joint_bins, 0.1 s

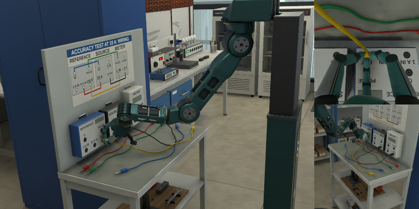R joints -31 32 69 -43 -97 -17, 642 171 881, 78 -4 -62, 36 85 39, 10, tips 0 -14 151, 13 8 151, -9 5 150. Torso joints 676. Base. Camera -276 1485 1535, 42 -86 -30, -90 -43 -5

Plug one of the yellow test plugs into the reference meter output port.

127 127 131 128 127 127 0 128 123 130 134 131 130 127 128 128 128 128 128 128
